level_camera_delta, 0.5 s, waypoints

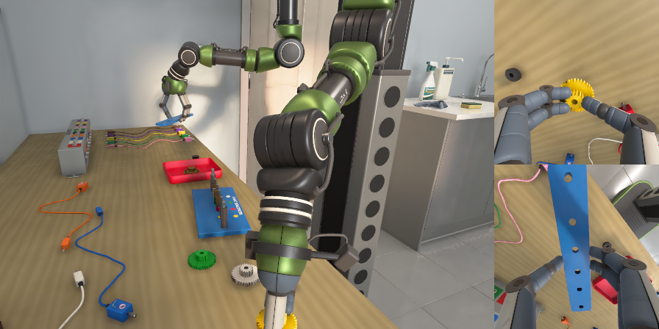R -263 229 1166, 2 100 0, 96 -2 -28, 33, tips 0 -26 145, 12 25 146, -12 25 146. L 46 327 316, 1 100 8, -21 9 -97, 13, tips 0 15 129, 12 -15 130, -12 -16 130. Base. Camera 374, 1 33 94, 100 -2 0

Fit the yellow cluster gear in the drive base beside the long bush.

R500500500500500500485t500520493i500483495m500482494 L469447600500525500487t500496499i500503498m500504498 B500500500
